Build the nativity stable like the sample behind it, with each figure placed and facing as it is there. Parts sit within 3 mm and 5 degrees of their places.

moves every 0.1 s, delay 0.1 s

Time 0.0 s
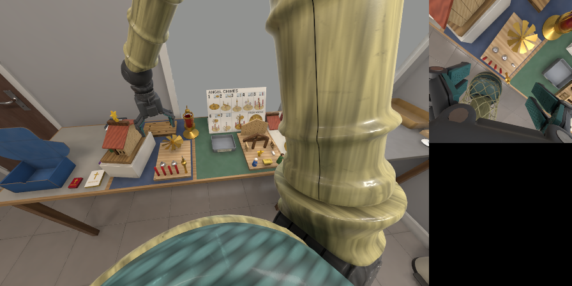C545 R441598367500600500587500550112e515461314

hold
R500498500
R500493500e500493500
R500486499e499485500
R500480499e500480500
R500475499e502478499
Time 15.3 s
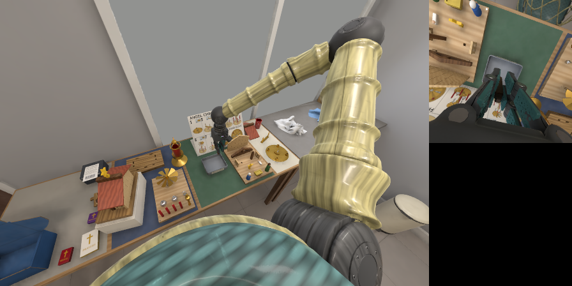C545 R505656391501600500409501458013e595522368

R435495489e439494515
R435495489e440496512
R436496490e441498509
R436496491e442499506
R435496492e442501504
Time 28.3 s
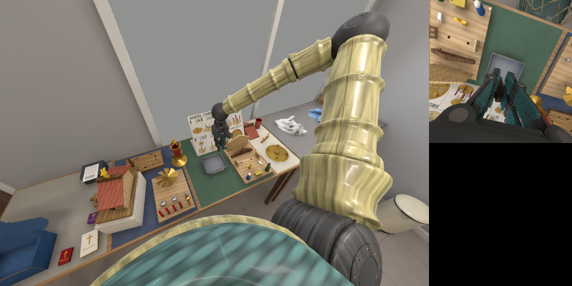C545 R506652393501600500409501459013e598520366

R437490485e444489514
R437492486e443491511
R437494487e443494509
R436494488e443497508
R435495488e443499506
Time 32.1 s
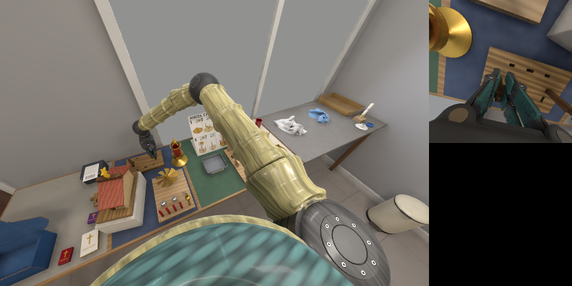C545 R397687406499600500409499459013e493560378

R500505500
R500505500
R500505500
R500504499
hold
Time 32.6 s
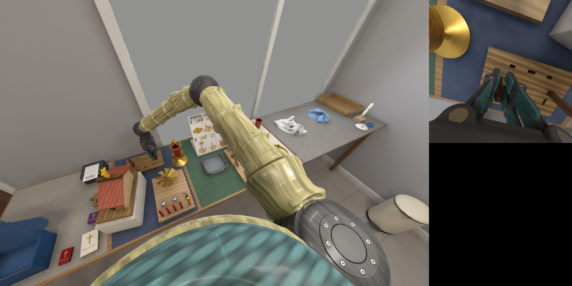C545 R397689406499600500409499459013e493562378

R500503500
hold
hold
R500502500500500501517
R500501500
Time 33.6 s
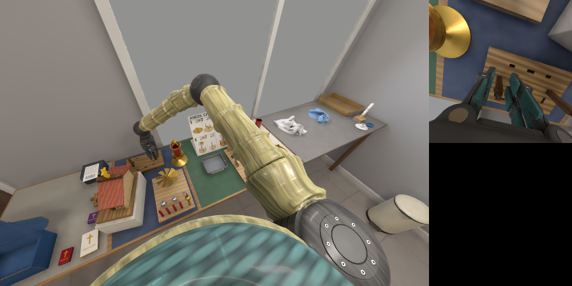C545 R397687406498600500409498459030e493561378

R500458500500501500500e509473500
R502445500500505500500e513464499
R506438499499510499500e517458497
R512436500499518499500e520455496
R519439501500525499500e524452494
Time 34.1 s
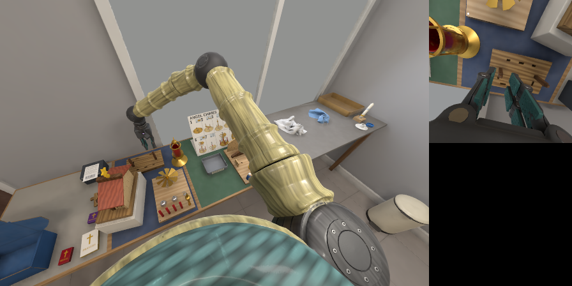C545 R399660406498600500405498469030e499544378

R529446500500529499500
R539453500500532500500
R548465499499533500500
R556476499499533499500
R560487499499534499500e541467491
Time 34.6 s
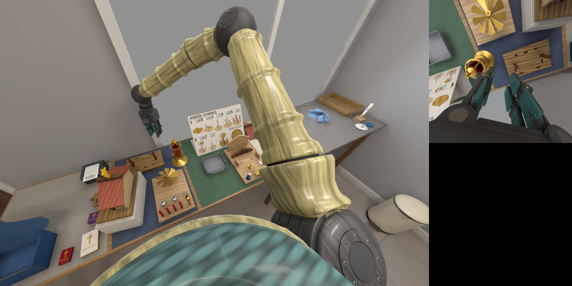C545 R419635405498600501403498526030e517518374

R561494498499534499500e541472491
R562500496499533499500e537475490
R562504496500533499500e534475488
R562507495500533499500
R561509494499533499500
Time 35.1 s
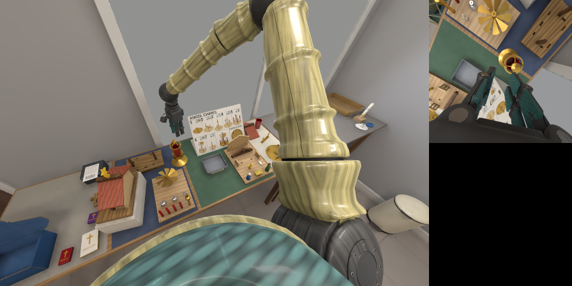C545 R452634404498600501437498578030e538502367

R560511494499533499500
R560513495499533499500
R560514495499533499500
R559515494500533499500e514487488
R558517495500533499500
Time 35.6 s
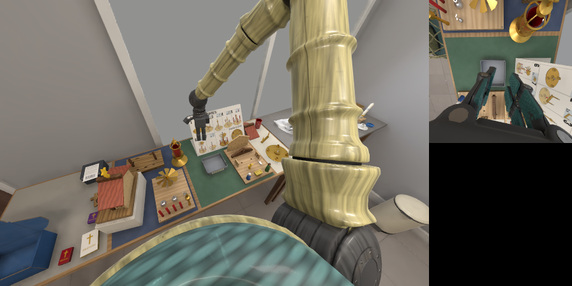C545 R485640401499600500495499600030e551491360

R558518496500533499500
R558520496499532499500
R556522497500532499500
R553527497500532499500
R551532498500532499500
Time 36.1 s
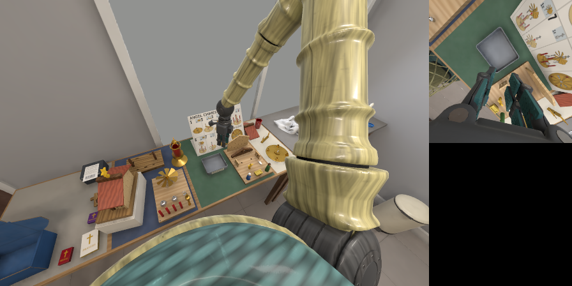C545 R517652399499600501554500584030e556488356

R546540499500531499500
R539548499500529499500
R529556499500523499500
R519558500500516499500
R510553499500509500500
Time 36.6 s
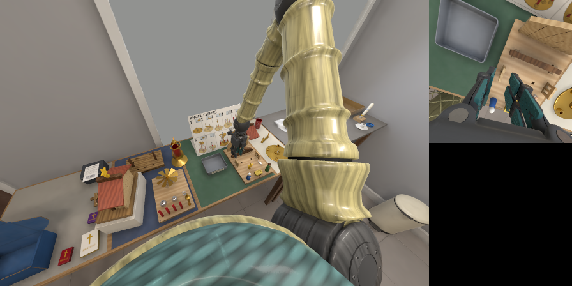C545 R538677398500600500589500546030e553501367

R503545499
R500531499
R499518499
R498507500
R499501499
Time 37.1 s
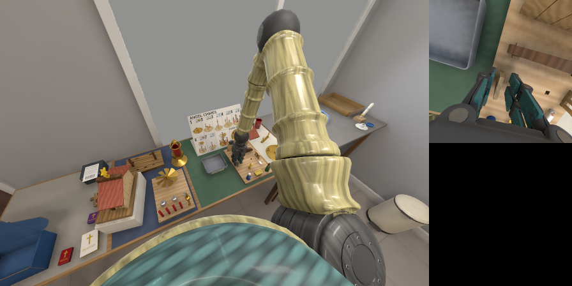C545 R540696398500600500591500542030e548519378

hold
hold
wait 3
R499500499
hold
hold
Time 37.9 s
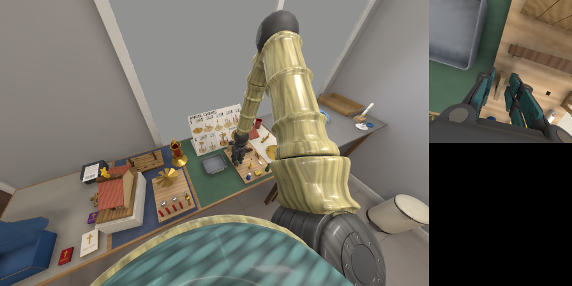C545 R540696398500600500591500542030e547520378

hold
R499499500500500500470
hold
hold
R500500499
hold
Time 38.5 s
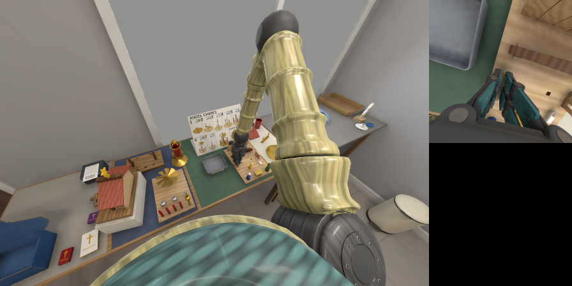C545 R540696398500600500591500542007e547520378

hold
R500496500
R500490500
R499480499
R498467499
R489457497
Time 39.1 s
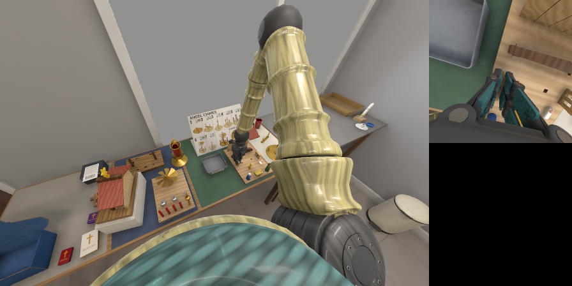C545 R540692397499600500591501542007e548516376

R476451495e494458475
R462453492e483461474
R451460490e473468476
R444469489e467476479
R441475490e465482482
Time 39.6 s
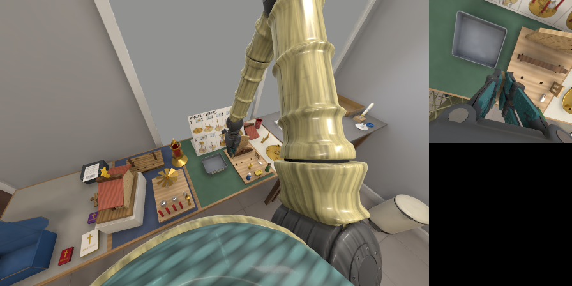C545 R524668395500600500591500542007e542495363

R439480488e463487484
R438483488e463490485
R437486489e464494486
R436488489e464497486
R436490489e464499486
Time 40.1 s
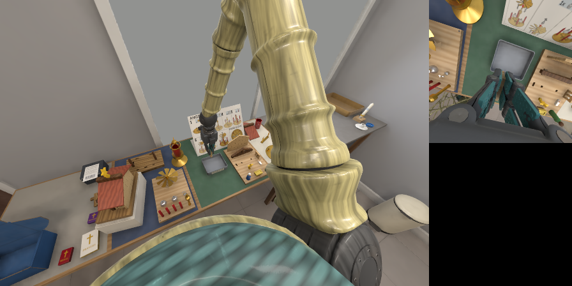C545 R491657389500600500591500542007e520488354

R437490489e465500486
R436490491e466502487
R436490493e468504487
R436490495e469506489
R436491498e469509491
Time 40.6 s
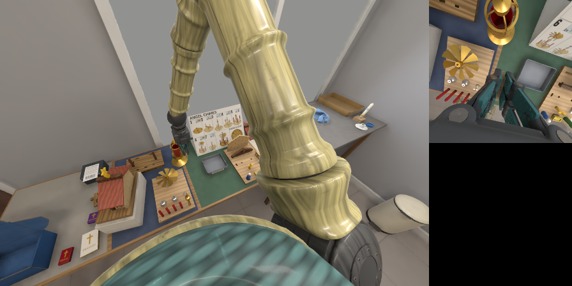C545 R456651383500600500591500542007e500488345

R436492503e470513493
R436494507e471517496
R436494511e471521498
R437495514e471524500
R437497516e471528501
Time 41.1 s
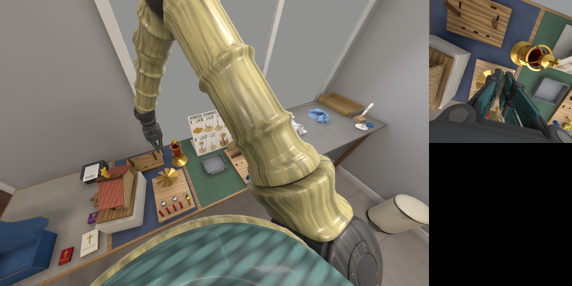C545 R420647386500600499591500542007e482496342

R437498517e470532502
R438501517e469537502
R438504519e468542502
R439510519e468550504
R441518519
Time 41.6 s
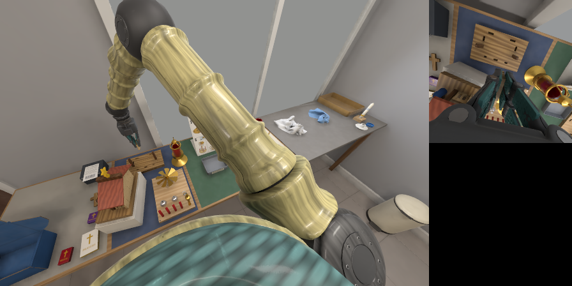C545 R386646395500600499591500542007e465515343

R446529518
R455539516
R467549511
R480559507
R492560504
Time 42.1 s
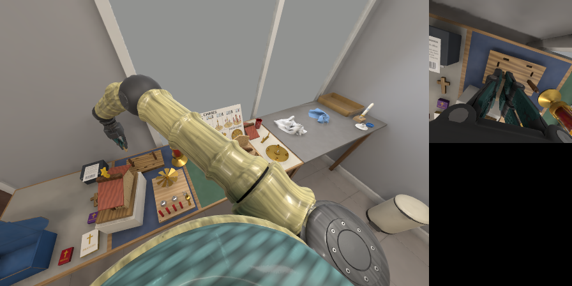C545 R359663403500600498591500541007e449553344

R498553502
R501541502
R502528501
R501516500
hold
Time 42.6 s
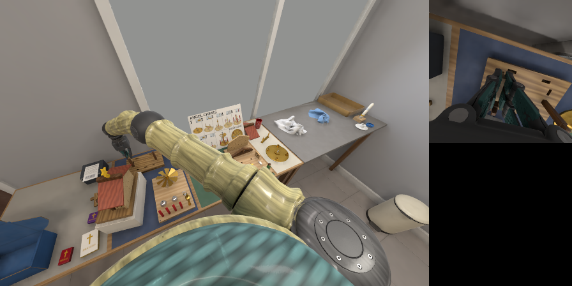C545 R356688404499600499591501542007e447579343

hold
hold
hold
hold
R501501501
R502501501
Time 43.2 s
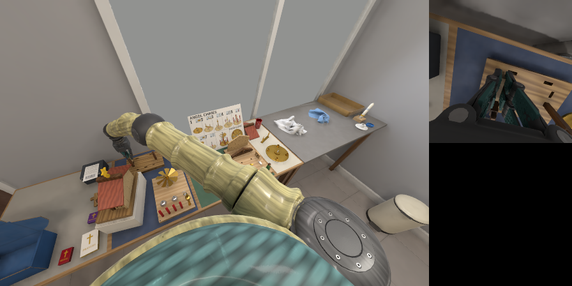C545 R356690404499600500591501542007e446580343

hold
R500499500
hold
hold
R501500498
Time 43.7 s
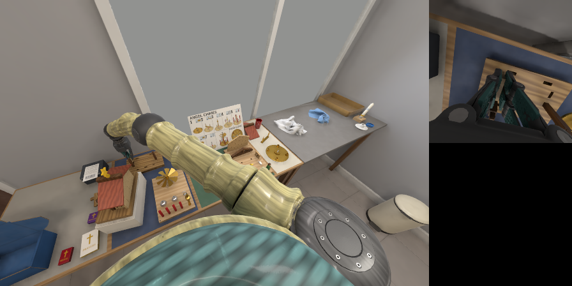C545 R357690404499600500591501542007e447580343

R502501496
R502501495
R502502495
R501503497
R500504498
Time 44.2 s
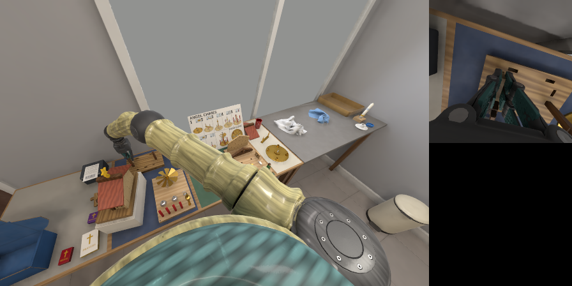C545 R358691402499600500591501542007e447577343

R500505499
R500505500
R500505500
R500505500
R500505500
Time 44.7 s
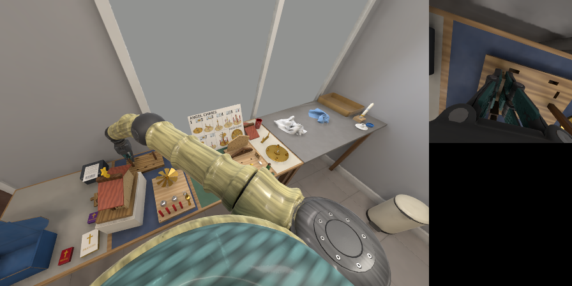C545 R358694402499600500591501542007e446580343

R500505500
R500503500
hold
hold
R500501500500500500516
hold
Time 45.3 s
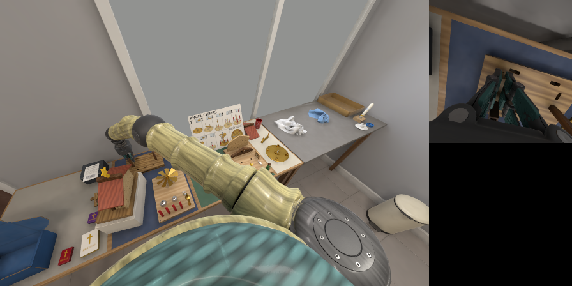C545 R358695402499600500591501542007e446581343

R500500500
R500497500
R500491499
R500485499500500500506
R501472500
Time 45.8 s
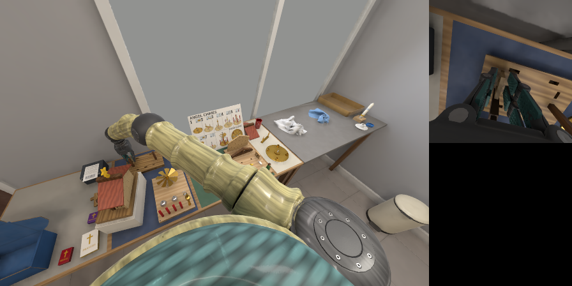C545 R358693402499600500591501542027e446580343

R502459500
R508447500
R516442500e515436505
R527442501
R538449501
